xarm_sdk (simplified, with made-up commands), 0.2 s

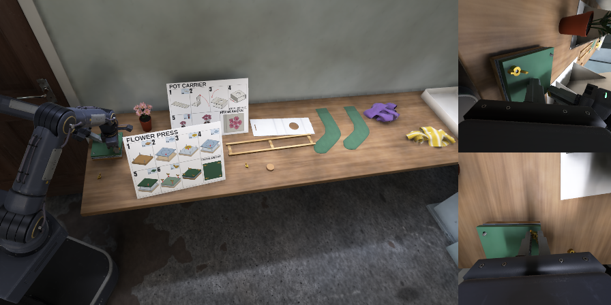R 559 -168 62, 0 0 -100, -83 -56 0, 12. L 581 -67 57, 26 -71 -65, 23 -61 76, 0. Base. Camera -75 -865 1172, 59 13 -79, 33 -94 9
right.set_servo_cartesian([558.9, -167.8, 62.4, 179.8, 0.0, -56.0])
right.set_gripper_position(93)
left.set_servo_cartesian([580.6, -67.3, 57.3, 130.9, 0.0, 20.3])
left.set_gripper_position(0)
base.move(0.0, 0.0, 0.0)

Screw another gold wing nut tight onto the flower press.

right.set_servo_cartesian([558.9, -167.7, 59.7, 179.7, 0.0, -83.9])
right.set_gripper_position(0)
left.set_servo_cartesian([580.6, -67.2, 55.6, 131.1, 0.1, 20.4])
left.set_gripper_position(4)
